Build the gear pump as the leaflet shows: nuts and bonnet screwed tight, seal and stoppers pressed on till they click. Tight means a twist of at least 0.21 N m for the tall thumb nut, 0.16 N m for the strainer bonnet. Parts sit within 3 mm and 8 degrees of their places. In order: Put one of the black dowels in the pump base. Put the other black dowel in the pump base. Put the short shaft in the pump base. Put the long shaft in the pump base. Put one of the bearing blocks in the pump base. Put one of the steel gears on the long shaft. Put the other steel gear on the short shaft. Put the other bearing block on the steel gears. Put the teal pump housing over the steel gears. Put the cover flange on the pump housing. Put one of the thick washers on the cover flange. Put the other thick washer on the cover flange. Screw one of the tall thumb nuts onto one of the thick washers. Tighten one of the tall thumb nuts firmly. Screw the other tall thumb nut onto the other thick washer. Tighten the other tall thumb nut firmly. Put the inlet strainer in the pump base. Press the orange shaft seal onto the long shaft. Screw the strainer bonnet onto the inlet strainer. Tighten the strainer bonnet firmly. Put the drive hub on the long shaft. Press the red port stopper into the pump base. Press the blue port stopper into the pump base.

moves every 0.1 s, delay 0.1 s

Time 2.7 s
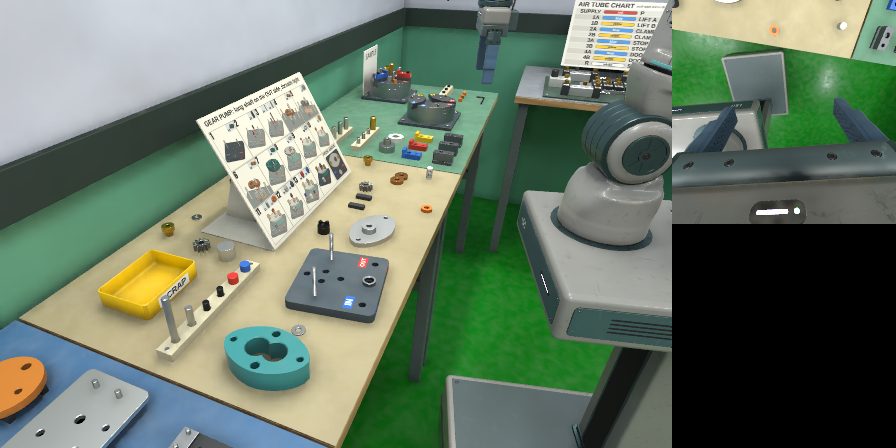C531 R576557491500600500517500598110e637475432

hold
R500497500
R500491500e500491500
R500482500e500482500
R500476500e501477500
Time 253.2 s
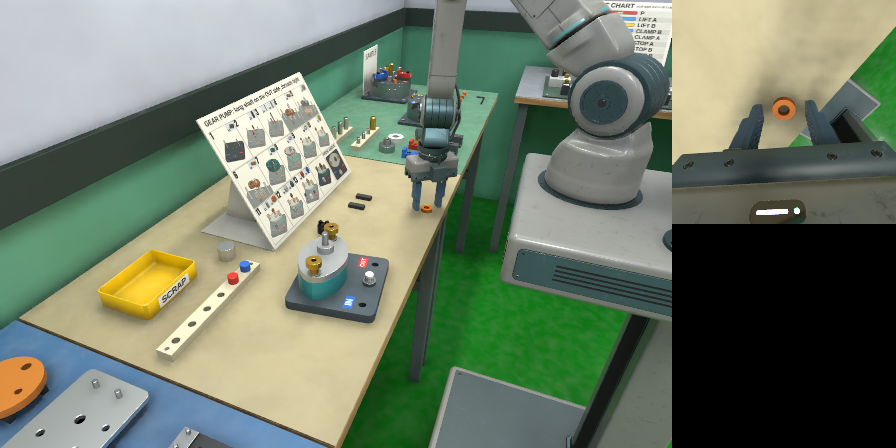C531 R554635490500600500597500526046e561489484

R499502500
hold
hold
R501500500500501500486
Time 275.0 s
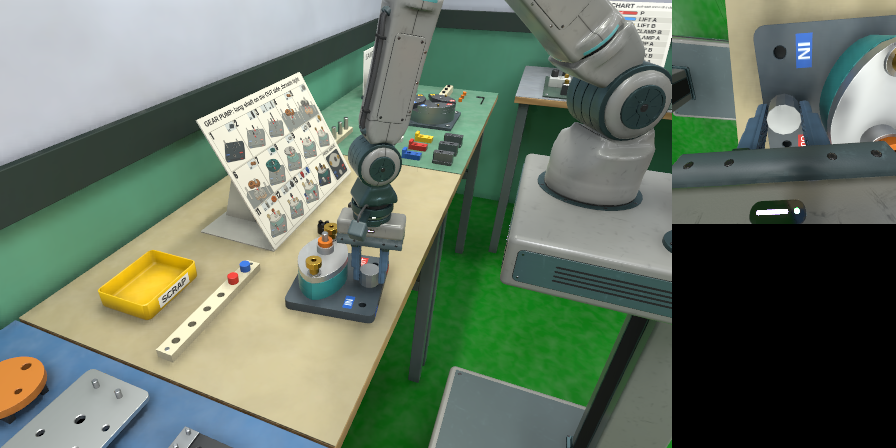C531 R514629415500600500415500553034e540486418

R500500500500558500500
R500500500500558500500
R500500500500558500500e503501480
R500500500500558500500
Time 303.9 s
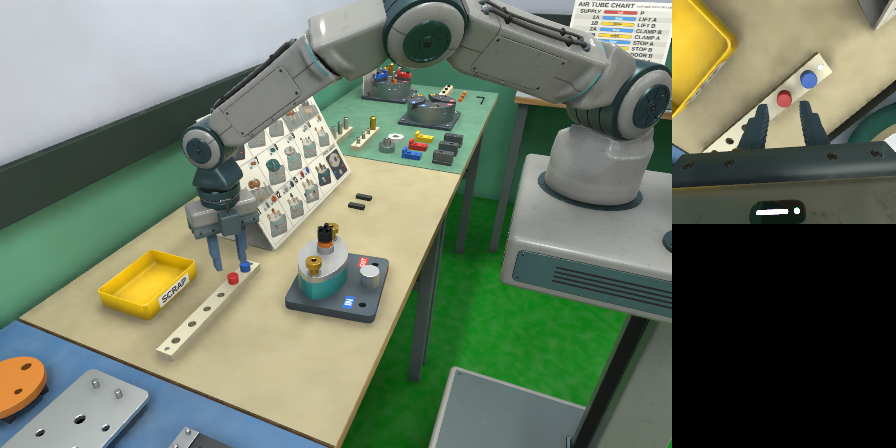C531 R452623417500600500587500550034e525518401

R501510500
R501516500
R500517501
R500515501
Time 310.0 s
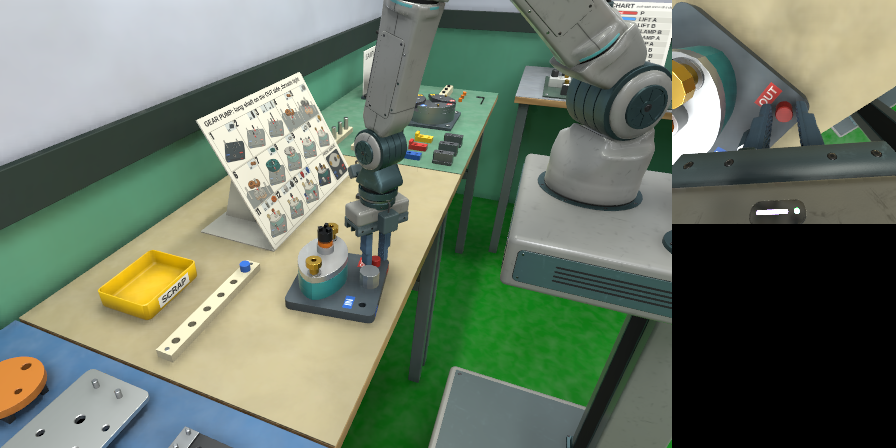C531 R518630430500600500587500550026e540487416

R500483500
R495468501
R488457502500499500508
R474453503500497500500
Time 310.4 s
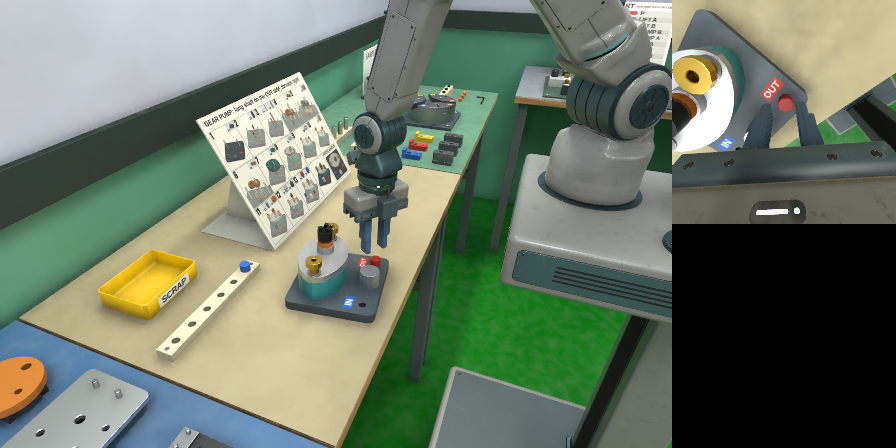C531 R516618430500600500586500551026e548480410

R462455504500496500500
R449469503500495500500
R440486502500493500500
R436503501500491499500
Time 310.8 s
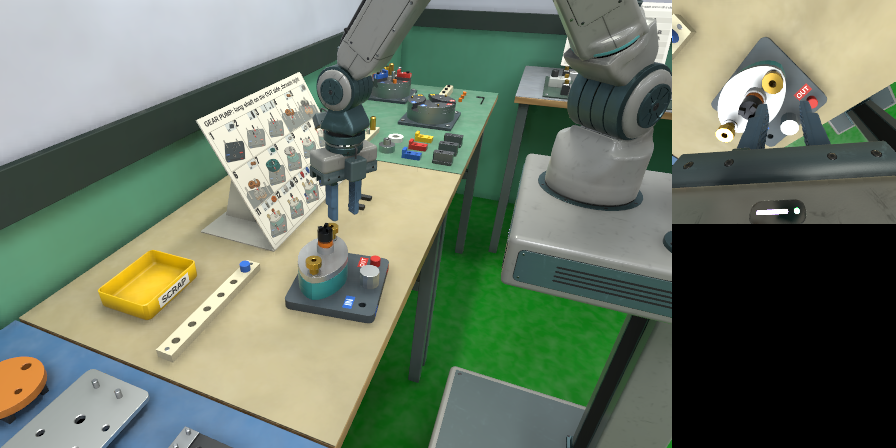C531 R496605431500600499582501557034e549480406

R436514498500491500500
R438521495500492501500
R440524491500492501500e464547497
R445525490500493500500
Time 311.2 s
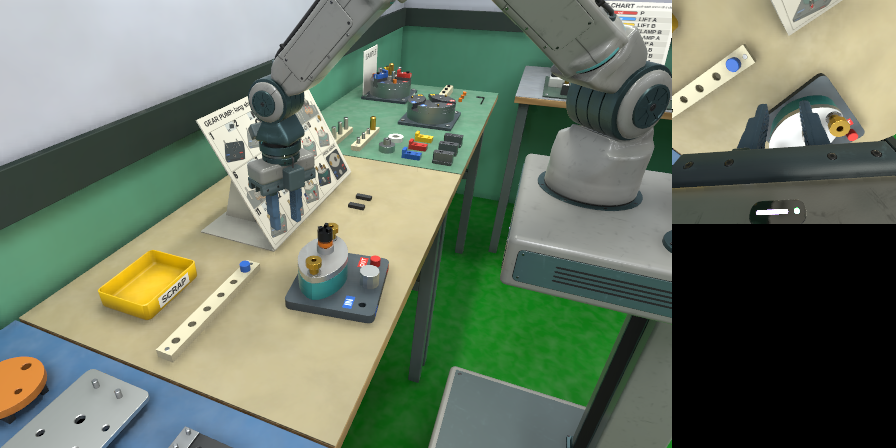C531 R470612430500600500575500567034e534498406

R453526490500495501500
R468524493500497501500
R484520496
R494513498
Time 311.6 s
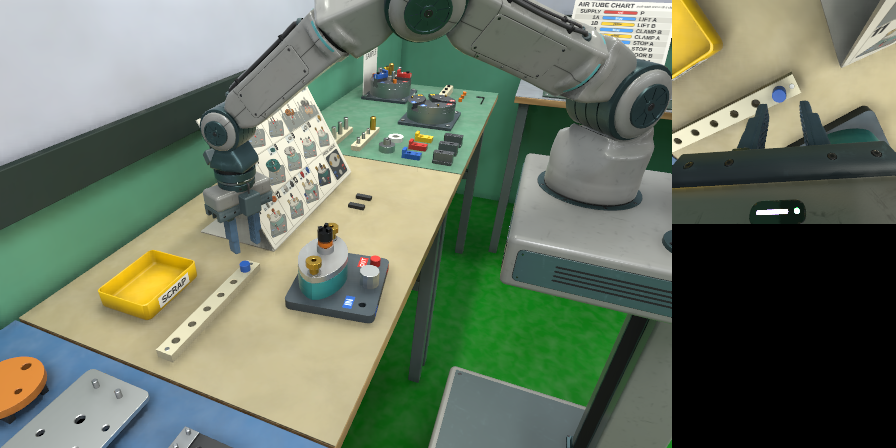C531 R456622427501600500571499570034e525513407

hold
hold
hold
R501505500
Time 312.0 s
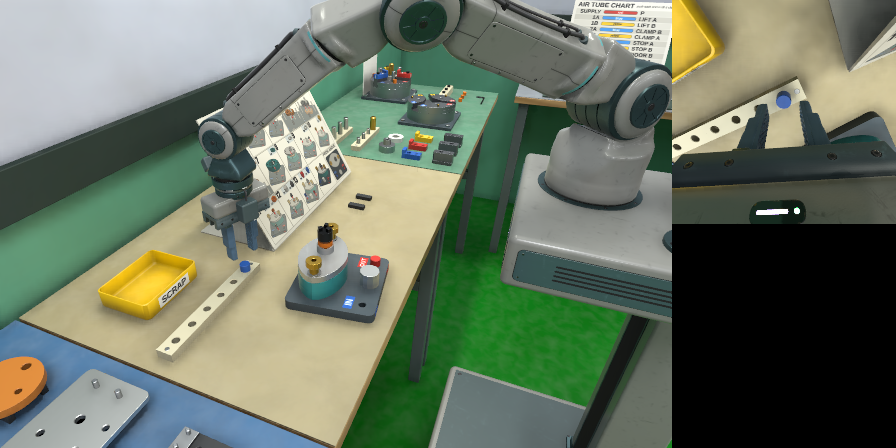C531 R456623426500600500571500570034e525514407

R501510500
R500515500
R499516499
R500514499
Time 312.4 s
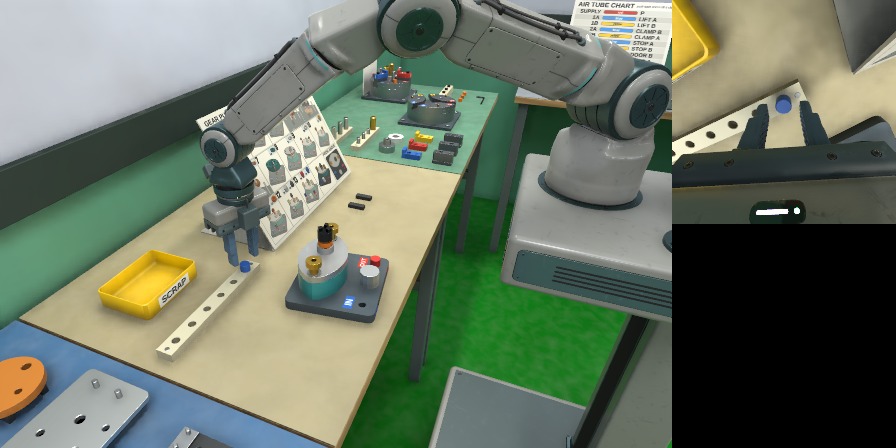C531 R456629426500600500571500570034e523517407

R501510500
hold
hold
R500500500
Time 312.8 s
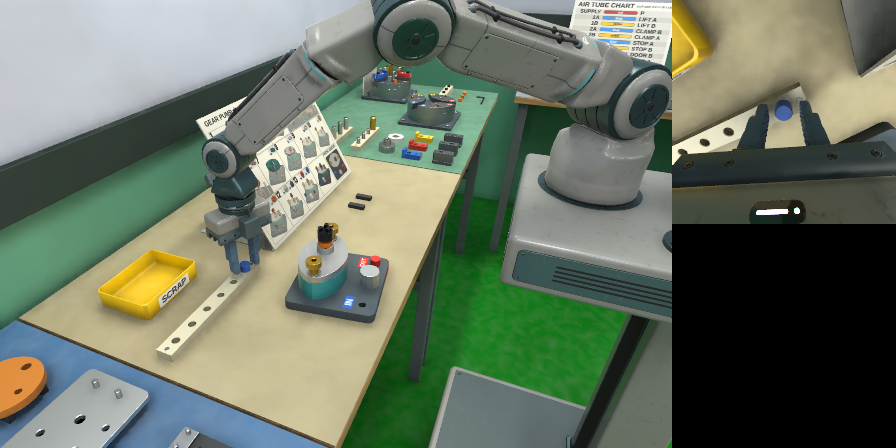C531 R456631426500600500571500570034e523518407

R500500500500500500491
R500501500
hold
hold
R500500500500500500485
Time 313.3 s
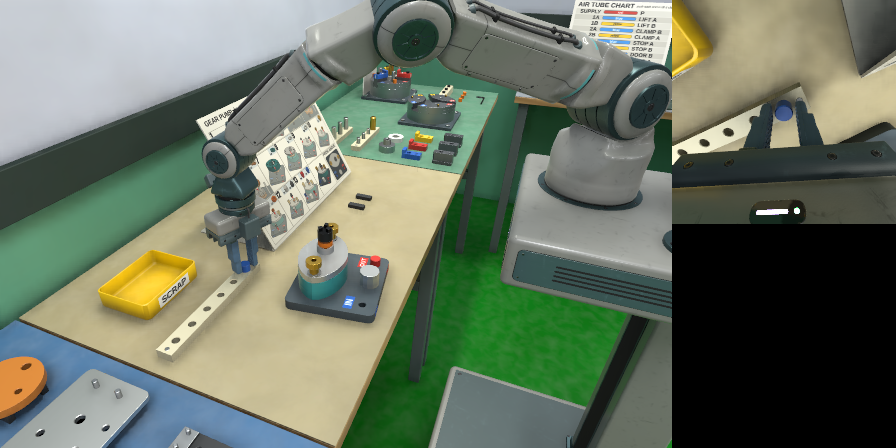C531 R456631426500600500571500570025e523519407

hold
hold
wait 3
R500491500
R501481500
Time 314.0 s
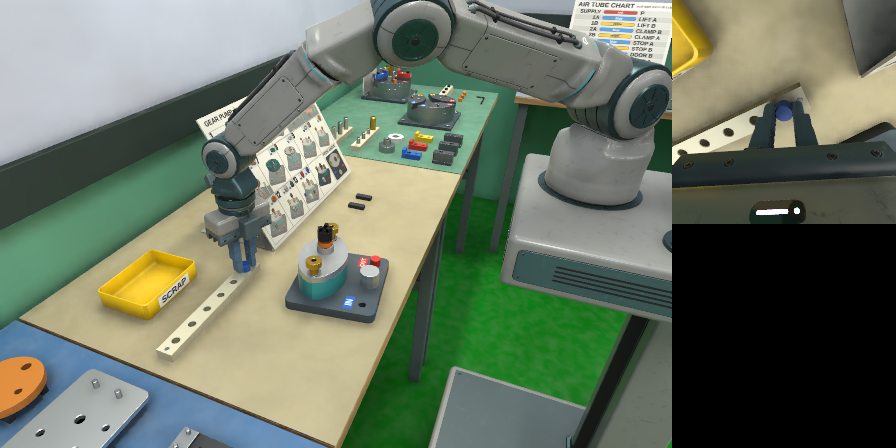C531 R456630426500600500571500570018e523518407

R508470497
R519465492
R534465484
R546470480e533455481
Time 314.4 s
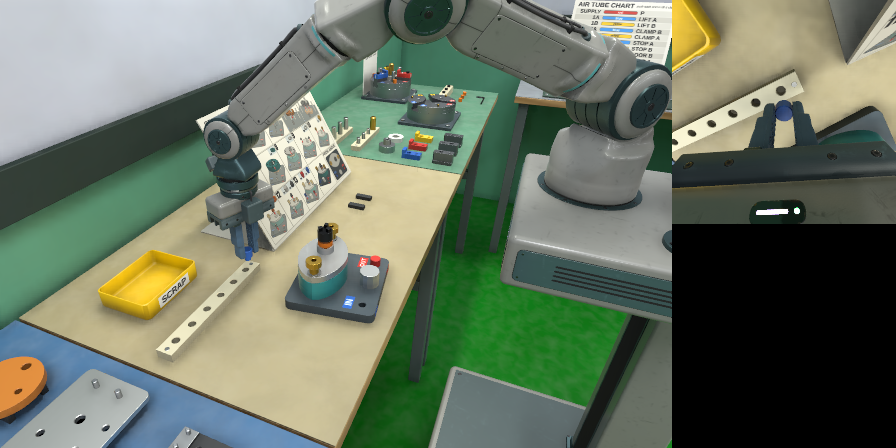C531 R463617423500600500571501570018e530504404

R553475477e537457481
R555478476e539460484
R556484475e539464486
R556492474e536470488
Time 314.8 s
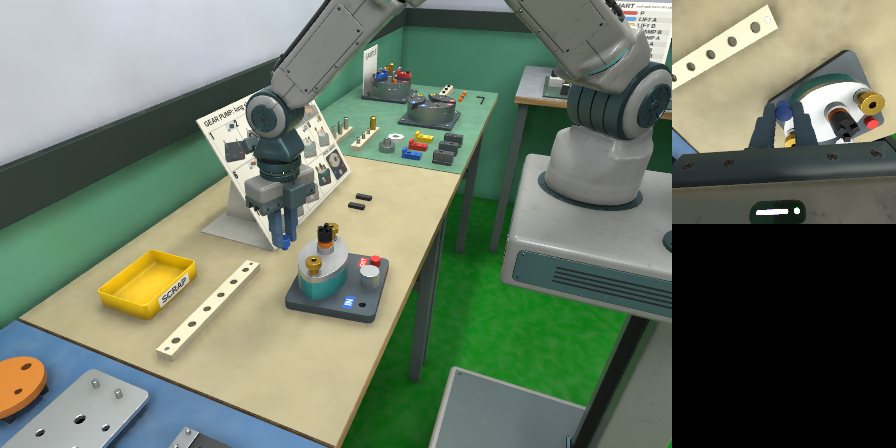C531 R483608414499600500571501570018e546487397

R554508475e526482488
R549523477e514494489
R539534481e500505491
R529537486e491511494
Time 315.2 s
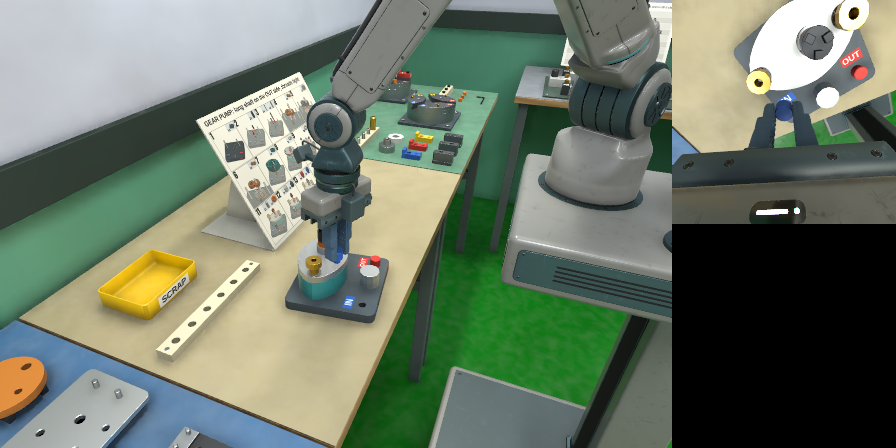C531 R506616403500600500571500570018e553483393

R517531492e487513498
R508521496e488510500
R503510498e493505501
Re498502501
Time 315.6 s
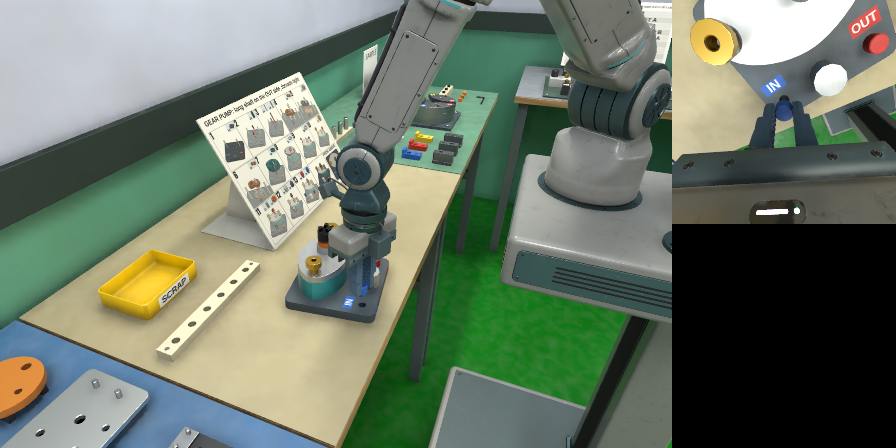C531 R511625400500600500571500570018e549487392

hold
hold
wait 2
R500501501
R500503501
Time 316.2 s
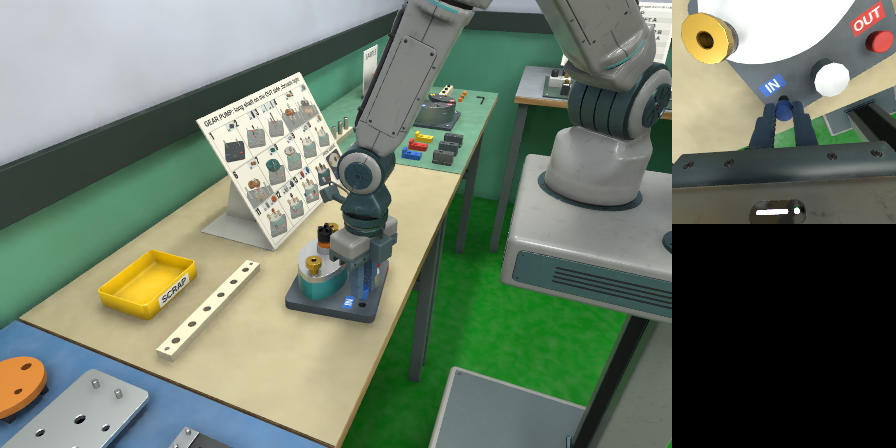C531 R511625400500600500571500570018e549488392

R500505500
R500505500
R500505501
R500505501
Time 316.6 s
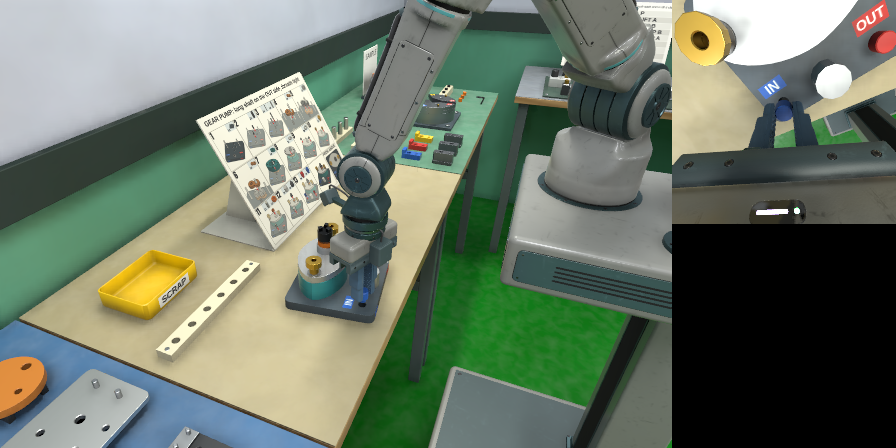C531 R511627400500600500571500570018e547489392

R499505500
R499505500
R500505500
R500506500
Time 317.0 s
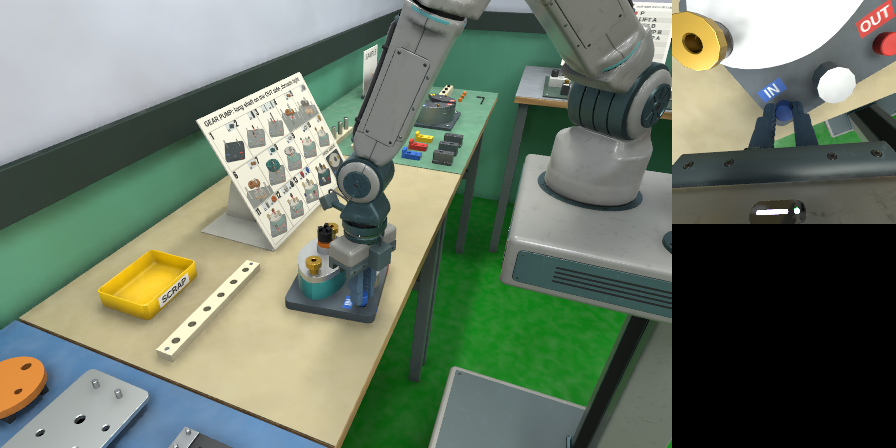C531 R511629400500600500571500570018e546490393

R500507501
R500506501
R500504501500500501500
hold
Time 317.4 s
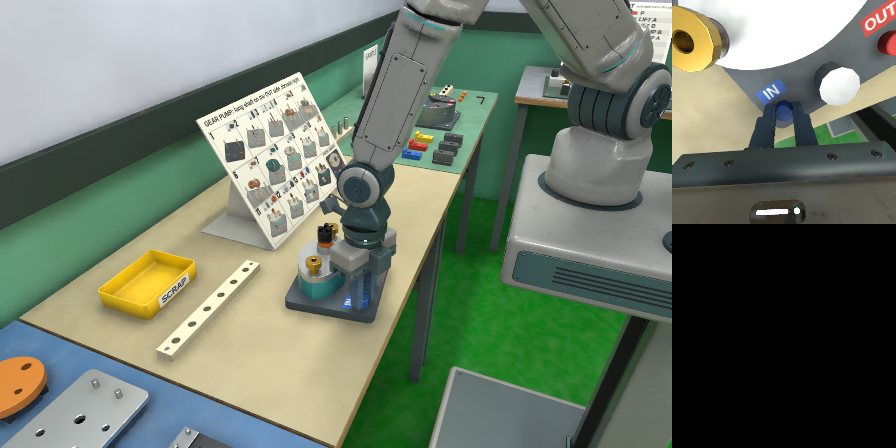C531 R511631400500600500571500570018e545491393

hold
R499500501
hold
hold
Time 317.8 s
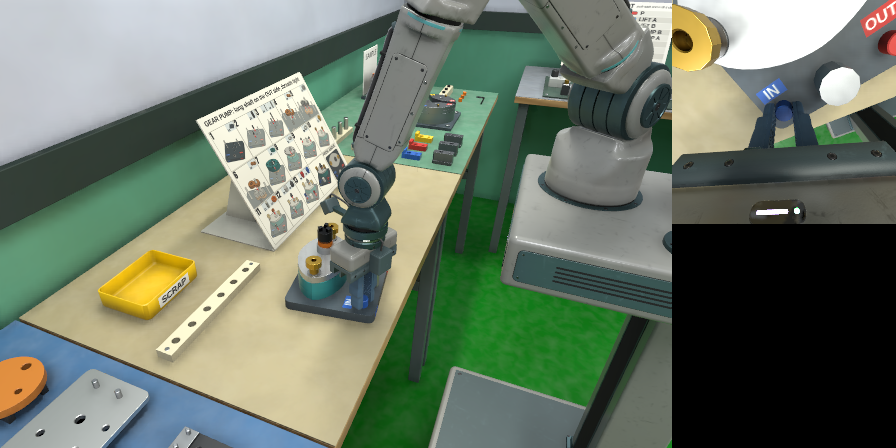C531 R511631400500600500571500570018e545491393

hold
hold
hold
R499500501500500500514
R499500501500500500508
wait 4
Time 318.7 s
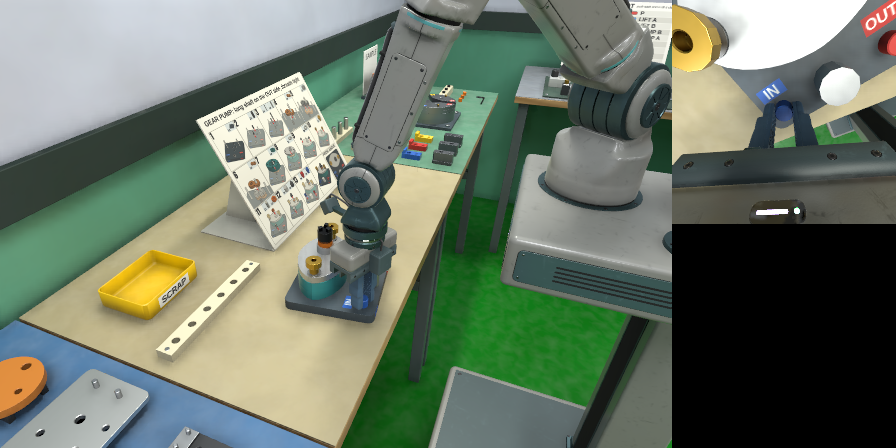C531 R511631400500600500571500570026e545491393

R500500501
hold
R501495500
R500487500
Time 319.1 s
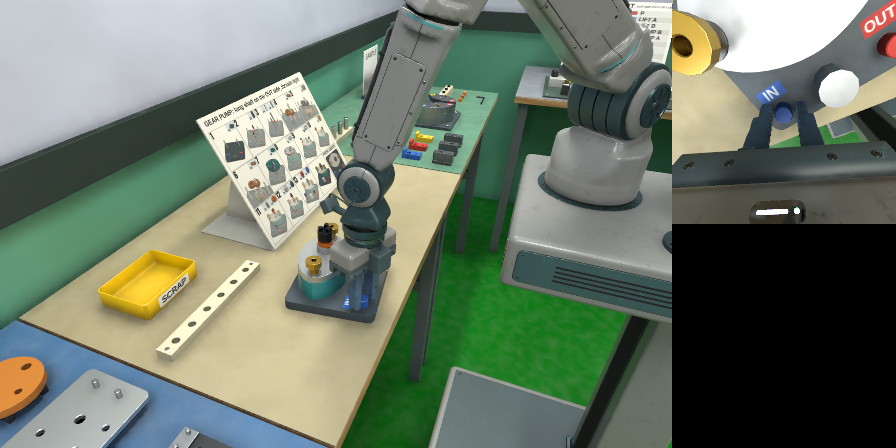C531 R511630401500600500571500570026e545491393

R500476500
R500464500
R501457500500500500540
R501454500500500500540
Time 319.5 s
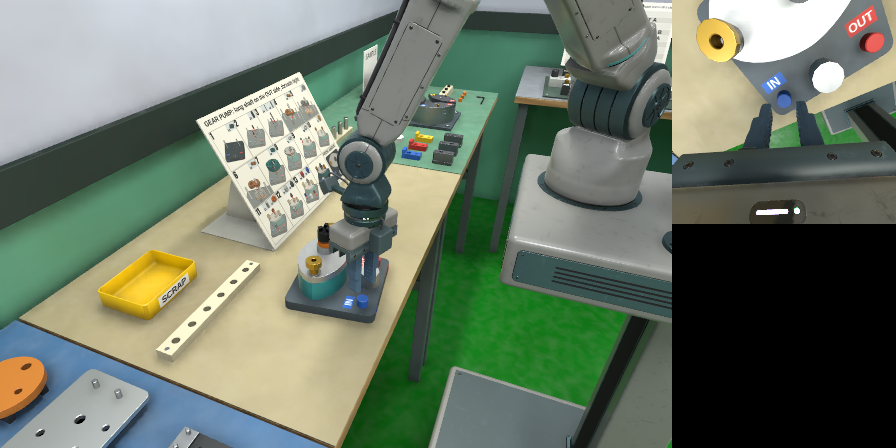C531 R511614400500600499571501570053e555482393

R502453499500500500532
R504453498
R509456497
R513459495
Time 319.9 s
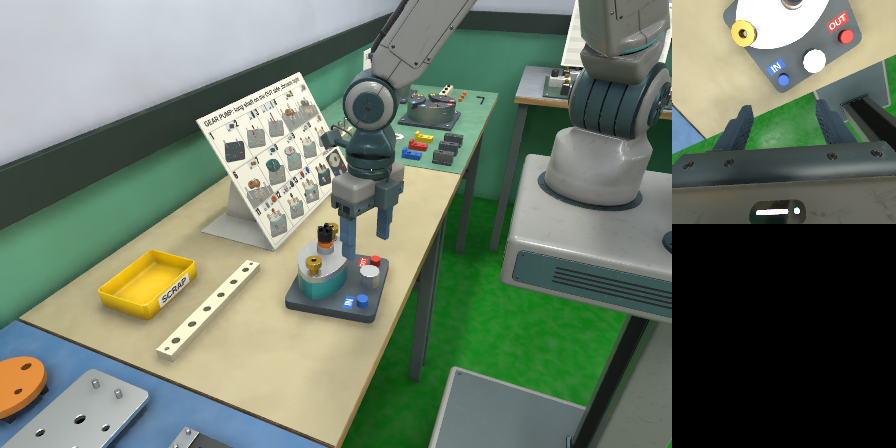C531 R512597400499600499571501570070e569471396

R514466494
R512476495
R507487497
R503495499
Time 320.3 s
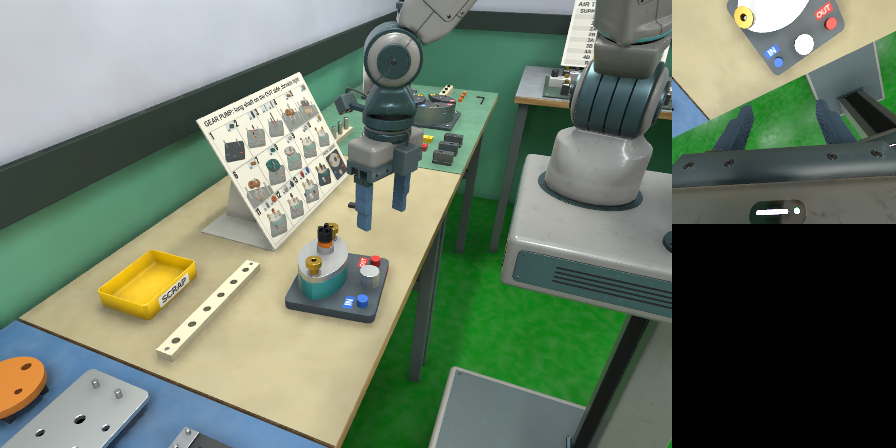C531 R517586398499600499571501571070e580465400

R501499499
hold
hold
hold
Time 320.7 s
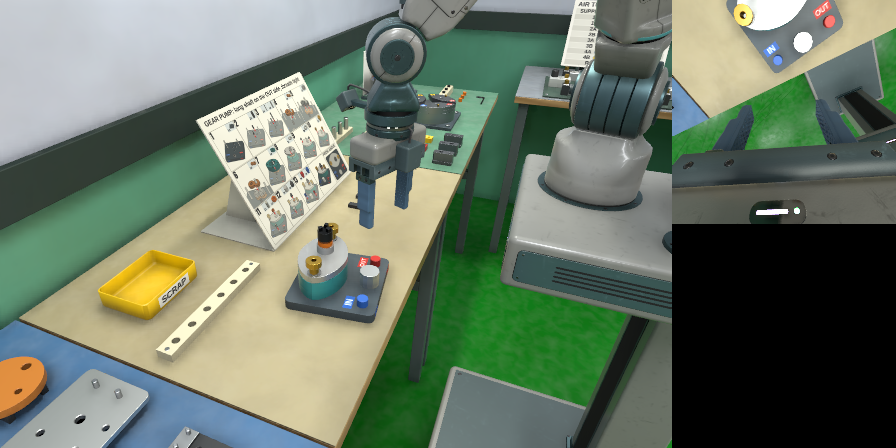C531 R518586397500600500571501571070e580465400

hold
hold
hold
hold
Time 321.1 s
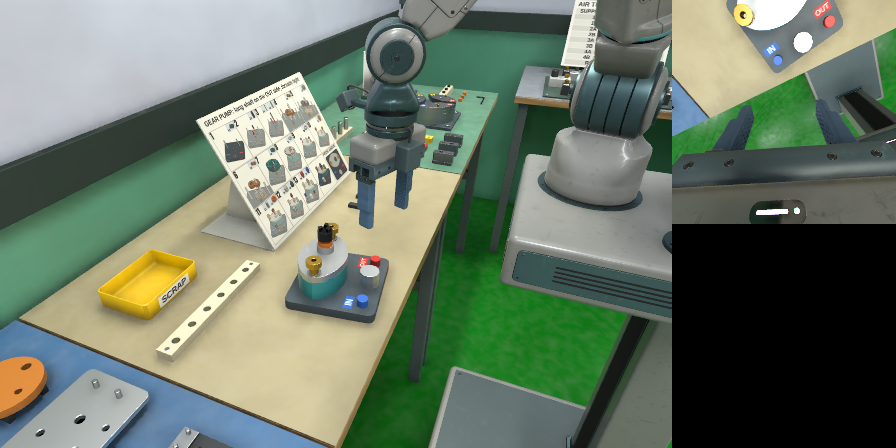C531 R517586397500600500571501571070e580465400

done
